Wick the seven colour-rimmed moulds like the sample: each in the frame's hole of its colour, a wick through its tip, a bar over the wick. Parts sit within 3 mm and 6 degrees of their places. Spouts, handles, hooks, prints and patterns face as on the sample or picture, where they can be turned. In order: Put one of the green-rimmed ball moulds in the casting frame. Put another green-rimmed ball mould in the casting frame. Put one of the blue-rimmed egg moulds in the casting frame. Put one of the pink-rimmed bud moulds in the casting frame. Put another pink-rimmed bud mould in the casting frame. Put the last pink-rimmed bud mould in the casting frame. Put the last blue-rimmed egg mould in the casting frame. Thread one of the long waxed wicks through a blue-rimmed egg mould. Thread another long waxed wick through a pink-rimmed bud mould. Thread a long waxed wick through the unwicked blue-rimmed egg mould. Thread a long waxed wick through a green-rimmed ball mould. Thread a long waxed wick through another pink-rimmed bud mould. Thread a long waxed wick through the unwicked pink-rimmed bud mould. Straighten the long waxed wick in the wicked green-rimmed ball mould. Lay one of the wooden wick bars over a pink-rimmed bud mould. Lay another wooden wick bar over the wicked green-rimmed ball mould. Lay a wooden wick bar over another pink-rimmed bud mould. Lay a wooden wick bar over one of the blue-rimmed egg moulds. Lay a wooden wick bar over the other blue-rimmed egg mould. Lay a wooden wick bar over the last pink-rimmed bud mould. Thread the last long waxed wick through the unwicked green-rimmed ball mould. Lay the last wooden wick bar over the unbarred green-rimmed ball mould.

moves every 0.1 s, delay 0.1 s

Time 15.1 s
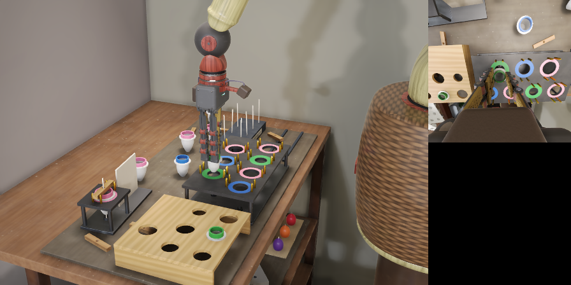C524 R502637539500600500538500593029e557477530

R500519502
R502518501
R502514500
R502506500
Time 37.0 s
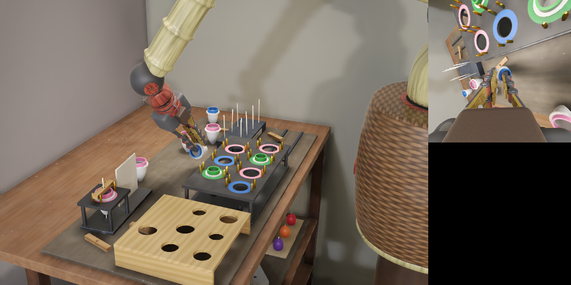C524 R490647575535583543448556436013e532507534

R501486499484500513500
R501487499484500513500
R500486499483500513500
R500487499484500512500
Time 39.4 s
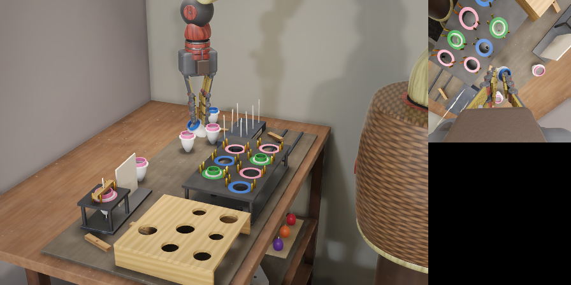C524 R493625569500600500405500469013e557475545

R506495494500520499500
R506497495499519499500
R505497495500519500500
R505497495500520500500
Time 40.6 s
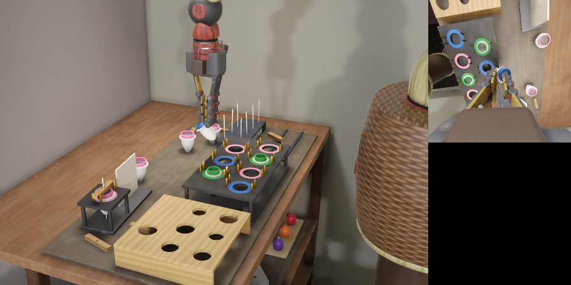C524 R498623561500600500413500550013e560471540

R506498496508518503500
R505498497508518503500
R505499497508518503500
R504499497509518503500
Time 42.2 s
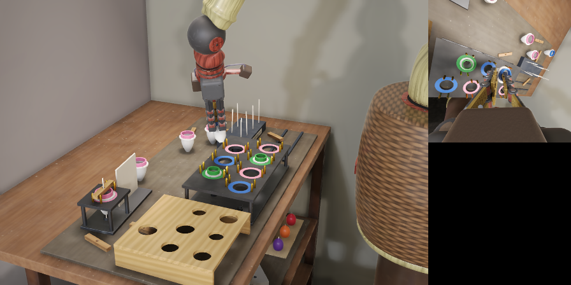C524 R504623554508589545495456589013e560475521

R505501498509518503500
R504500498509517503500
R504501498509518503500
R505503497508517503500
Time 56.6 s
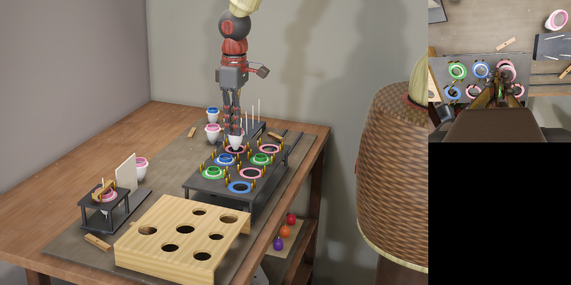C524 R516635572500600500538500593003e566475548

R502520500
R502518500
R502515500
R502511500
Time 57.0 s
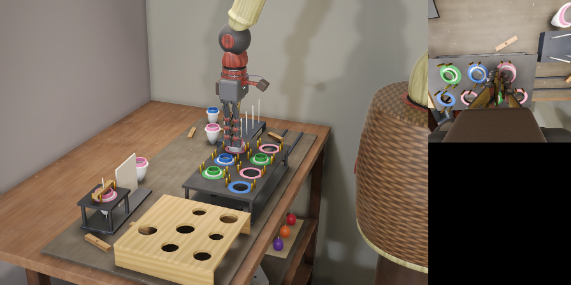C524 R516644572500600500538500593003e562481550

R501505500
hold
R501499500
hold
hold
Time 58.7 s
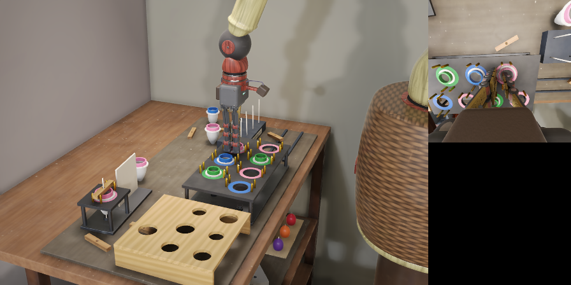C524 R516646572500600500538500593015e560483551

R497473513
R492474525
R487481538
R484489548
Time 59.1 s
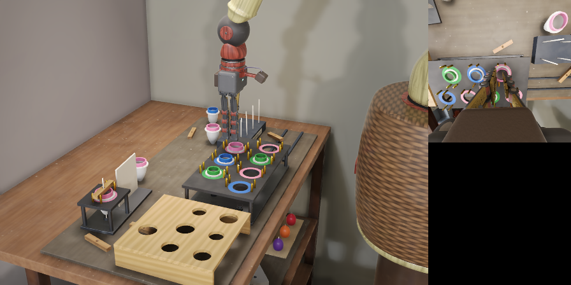C524 R514637577500600500538500593015e564478551

R483492552
R483493552
R483493551
R483495549
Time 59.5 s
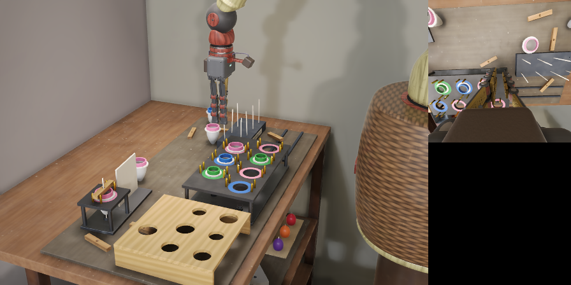C524 R507634597500600499538501593015e563483561

R483500548
R486509541
R490519530
R495523516
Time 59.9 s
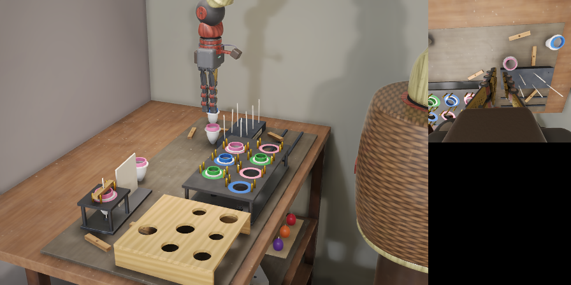C524 R499635616500600499538501593015e560492571

R499519505
R500511499
R501503498
R501500498
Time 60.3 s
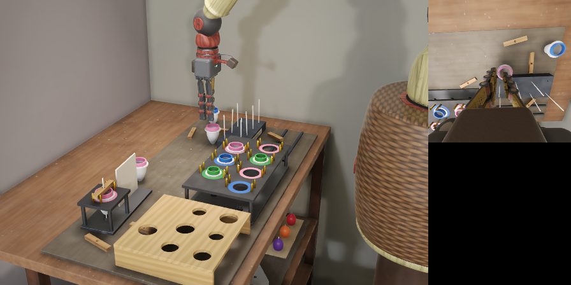C524 R498643621500600499538500593015e557499575

hold
hold
hold
hold
R501498497
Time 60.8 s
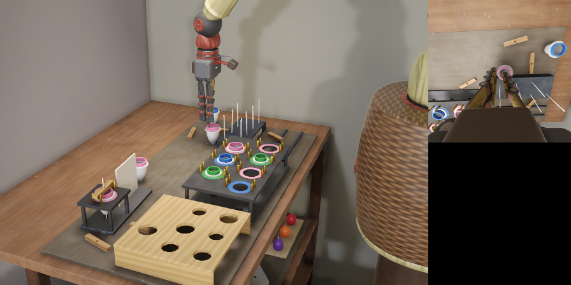C524 R498644621500600500538500593015e557499575

hold
hold
hold
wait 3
R503502498
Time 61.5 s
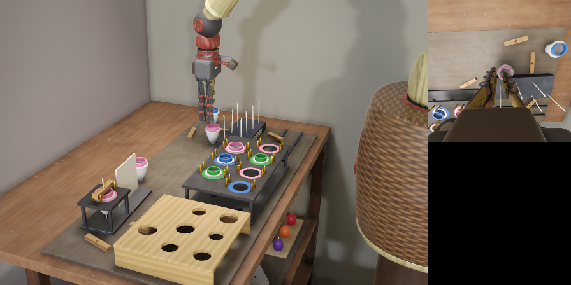C524 R498644621500600500538500593015e557499574

R504507498
R505514497
R504517498
R503516499
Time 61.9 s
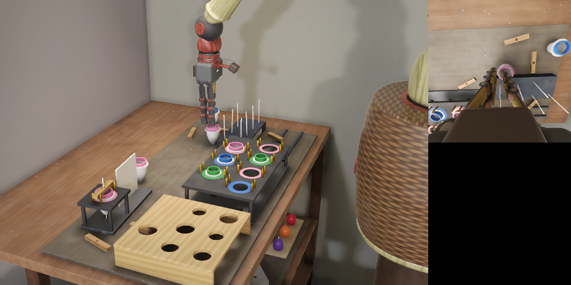C524 R499647620500600500538500593015e557501575

R501510499
R500504499
hold
hold
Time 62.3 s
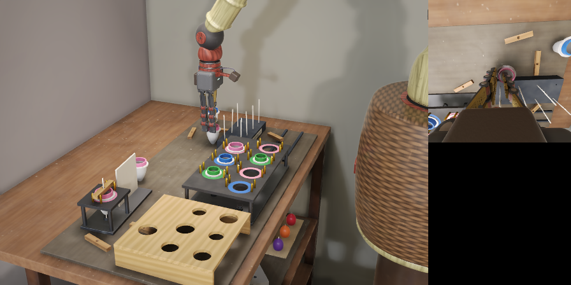C524 R499653620500600500538500593015e556504576

hold
R501498499500500500485
hold
hold
hold
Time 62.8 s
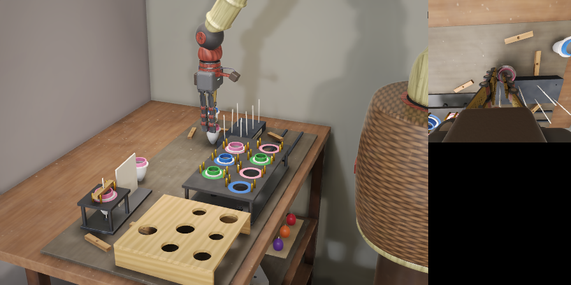C524 R499652620500600500538500593014e556504576

hold
hold
hold
hold
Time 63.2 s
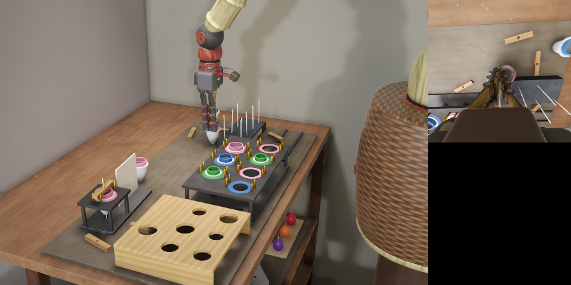C524 R499652620500600500538500593003e556504576

R501497499
R501491499
R501482499
R501469499
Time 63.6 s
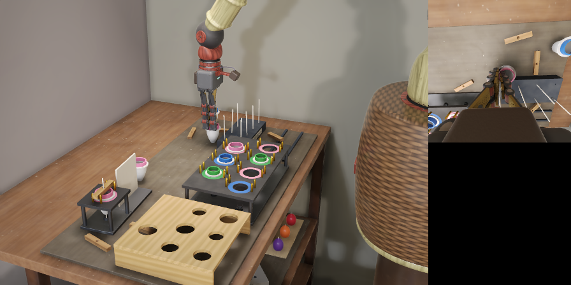C524 R499651620500600500538500593003e556504576

R501459498
R501449498
R503446496
R510451487
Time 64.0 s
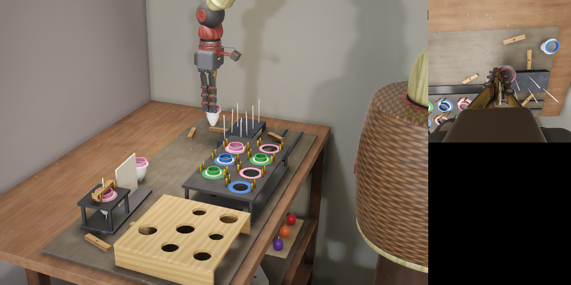C524 R500634620500600500538500593003e560493573

R520461475
R530478463
R535491457
R538500454
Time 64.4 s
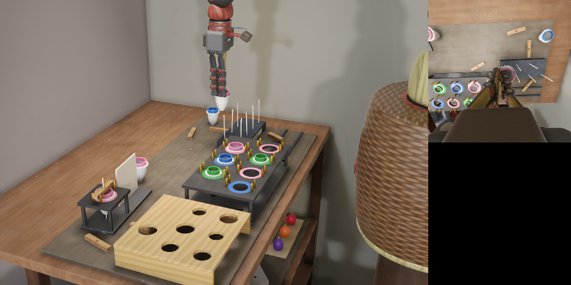C524 R508621609500600500538500593003e568478565

R537501455
R537503455
R537504454
R538505455
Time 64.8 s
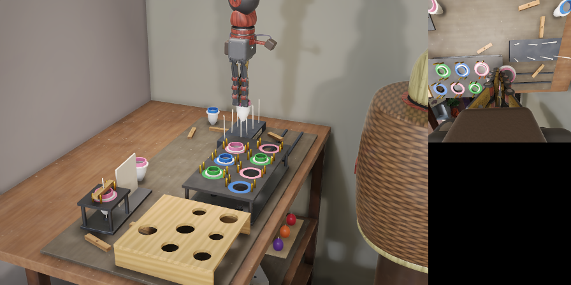C524 R523622591500600500538500593003e575470555

R537506457
R531512463
R524518472
R514519484
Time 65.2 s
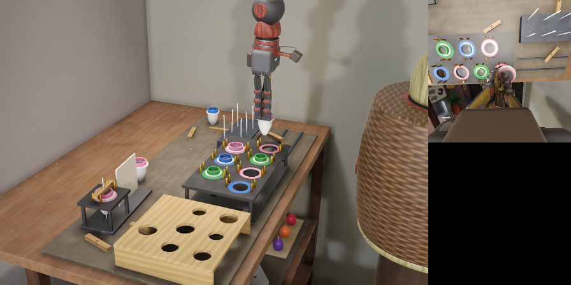C524 R537626575500600500538500593003e581465548

R506516494
R502508499
hold
hold
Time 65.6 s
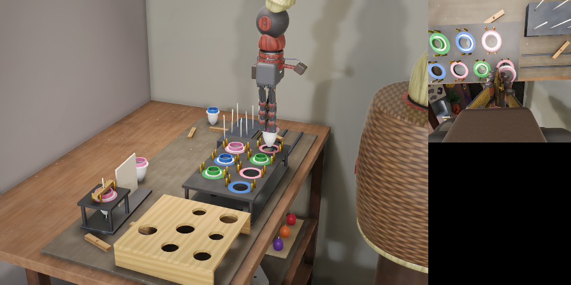C524 R539632572500600500538500593003e578468548

hold
hold
hold
R500499501
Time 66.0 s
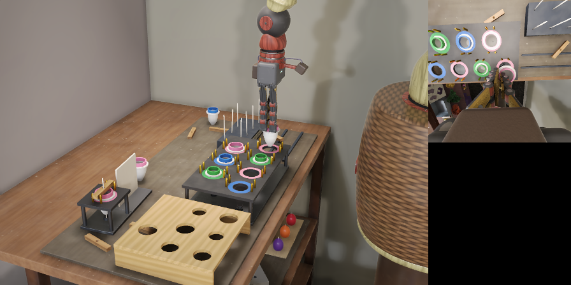C524 R540632572500600500538500593003e579468548

R501499501
hold
hold
hold
R501499500
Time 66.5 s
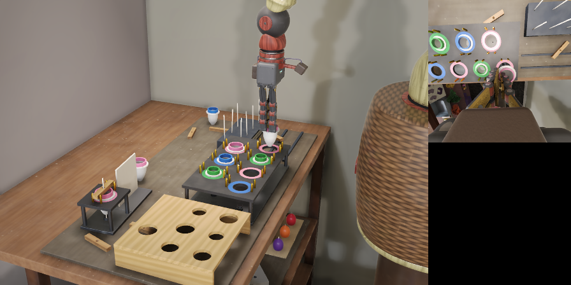C524 R539632573500600500538500593003e579468548

hold
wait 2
R501504500
R501510500
R502517500
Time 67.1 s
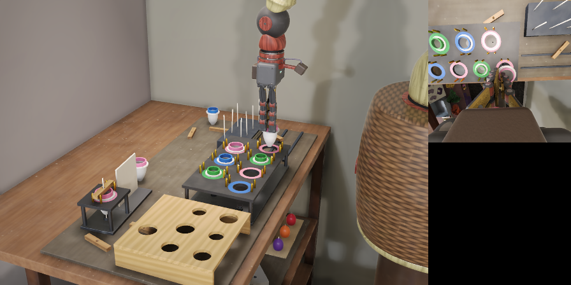C524 R539633573500600500538500593003e578469549

R501520501
R501521500
R501519499
R501515500
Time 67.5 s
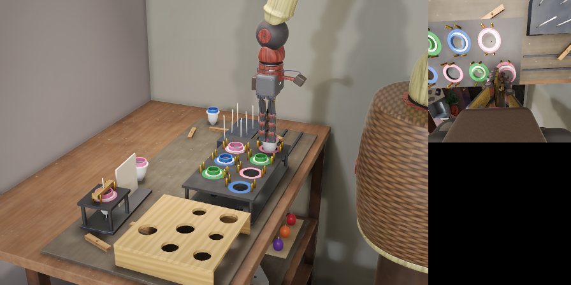C524 R539641573500600499538500593003e574475552

R501511500
hold
R501501500
hold
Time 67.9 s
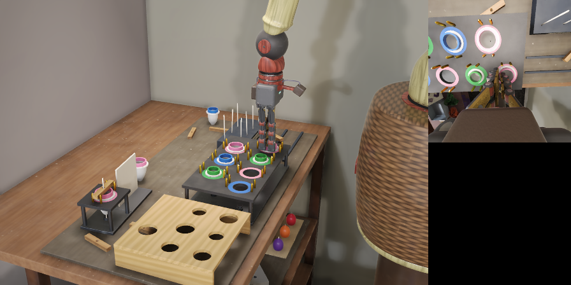C524 R539646573500600500538500593003e571479554

hold
R501499500500500500510
R501499500500500500509
hold
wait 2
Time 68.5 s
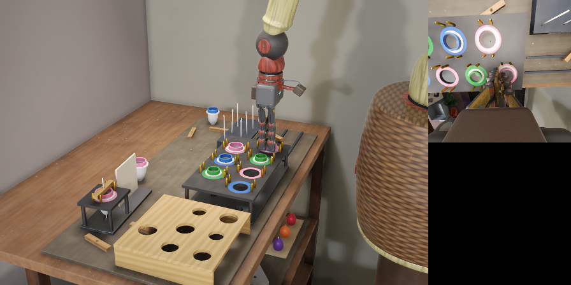C524 R539647573500600500538500593003e571479554

hold
R501497500
R501491500
R499484500
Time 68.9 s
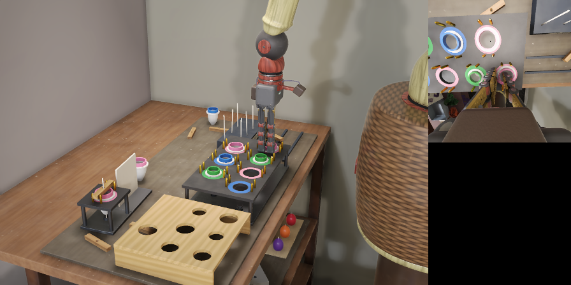C524 R539647573500600500538500593015e571479554

R491477499500501500500
R481475497500504500500
R465482496500508500500
R453491495500512500500
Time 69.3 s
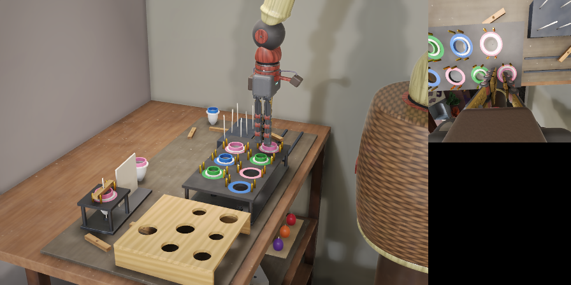C524 R536639572500600500540500592015e573474550

R446498495500514500500
R444498495500515500500
R445499494500514500500
R445498494500514501500
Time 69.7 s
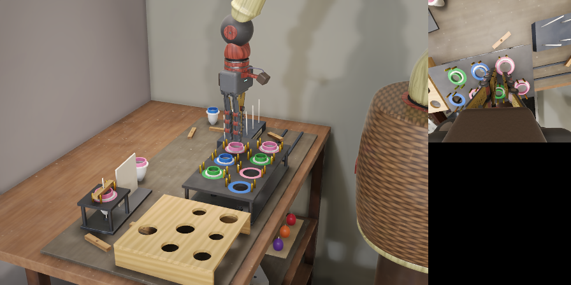C524 R515637570501600500556499583015e564478547

R447499494500513501500
R446499495500514501500
R445500495500514501500
R444501495499514501500
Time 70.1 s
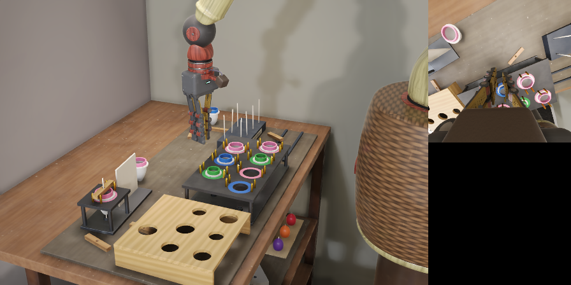C524 R492637567501600500571499570015e553485545

R445501495500513502500
R445501495500513502500
R446501495500514501500
R448501495500514501500
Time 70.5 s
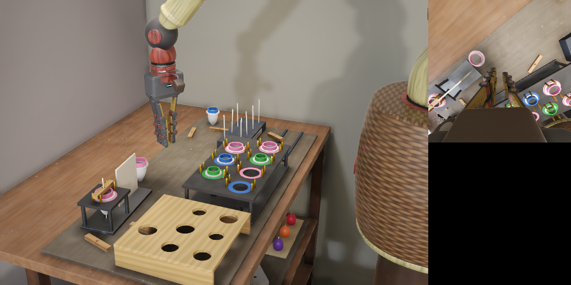C524 R468639565501600500583499555015e542496543

R457503496500512501500
R467505497500509502500
R481507498500505502500
R490508500
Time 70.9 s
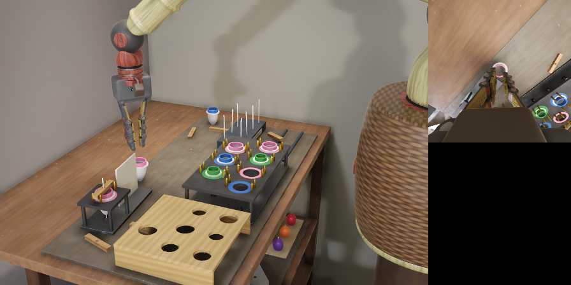C524 R450641563501600500592499540015e533509542

R498505501500500501500
hold
hold
hold
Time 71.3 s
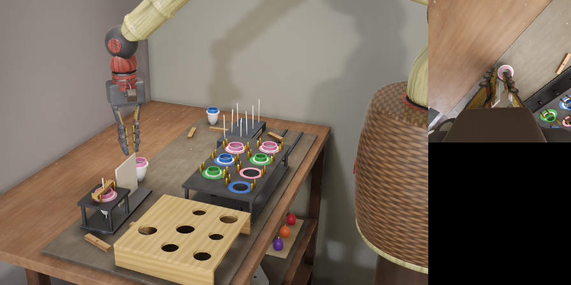C524 R447643562500600500592500539015e531513542

hold
hold
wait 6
R503502499
R504507497
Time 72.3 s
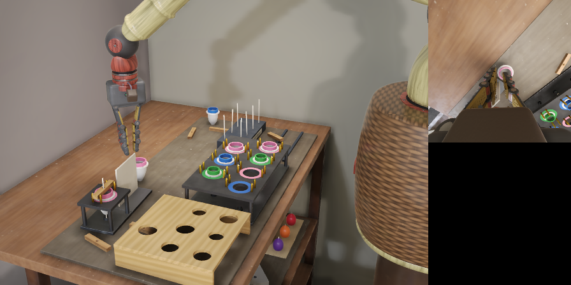C524 R447644563500600500592500539015e531512542

R505514496
R504517497
R503516498
R502511500
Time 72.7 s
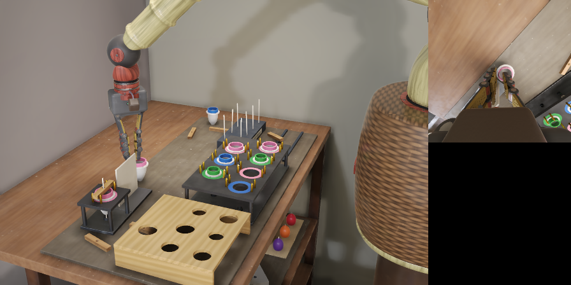C524 R448650561500600500592500539015e530515541

R501504500
hold
hold
hold
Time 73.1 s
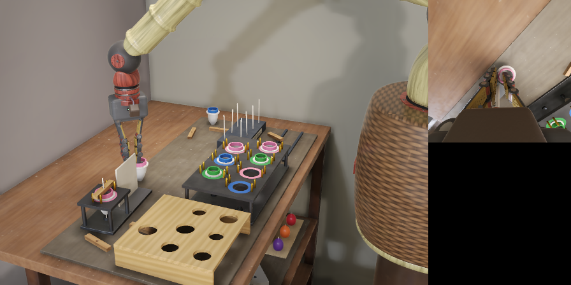C524 R448652561500600500592500539015e530518541

R502498501500500500485
hold
hold
hold
hold
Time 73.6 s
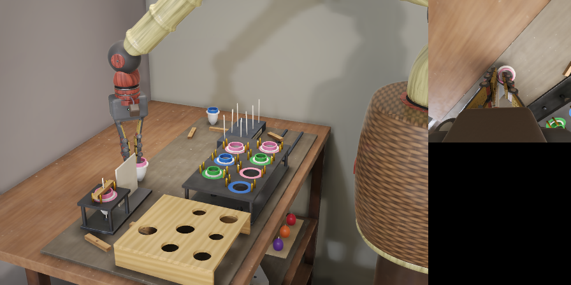C524 R448652561500600500592500539011e530518541

hold
hold
hold
R501497500
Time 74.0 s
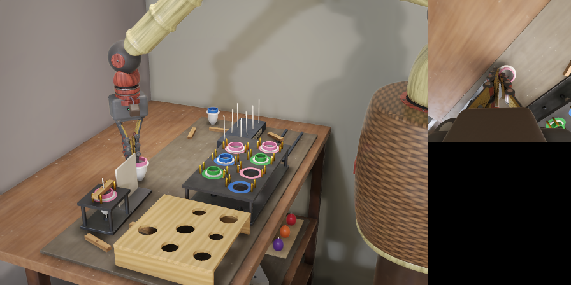C524 R448652561500600500592500539003e530518541

R502491500
R502482500
R502469501
R502458501
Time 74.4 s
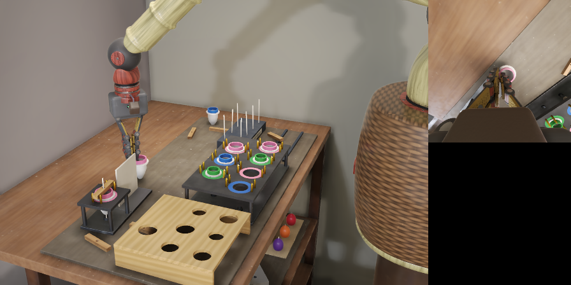C524 R448650561500600500592500539003e531515541

R501449501
R504446499
R514449496500496500500
R528458491500492499500
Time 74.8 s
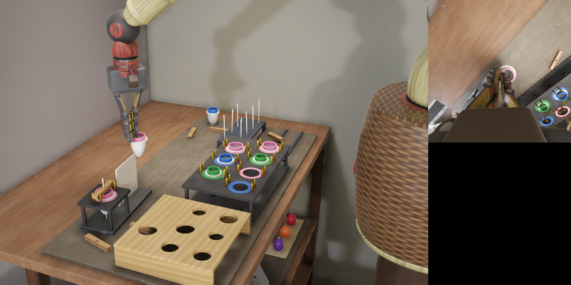C524 R448631561499600500592501539003e535502540

R542475487500490499500
R551490484499489499500
R554501483499486499500
R551502483500483499500
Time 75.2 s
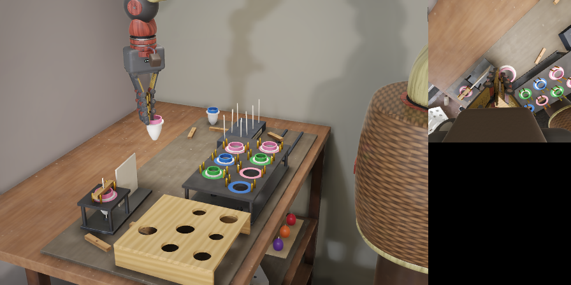C524 R463620556499600500586500550003e546486537

R552503483500482499500
R554503483500483499500
R556503482499484499500
R556502482499484499500
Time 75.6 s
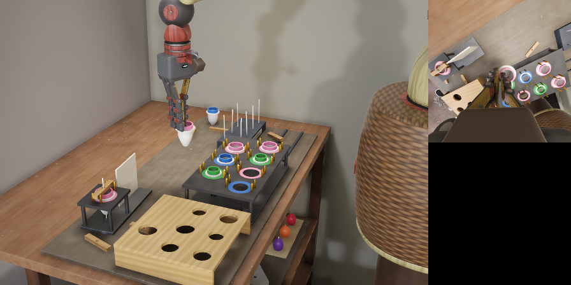C524 R484622549499600500572500569003e556476533

R556503482500484499500
R556503483500484500500
R554503483500484500500
R549504485499484499500
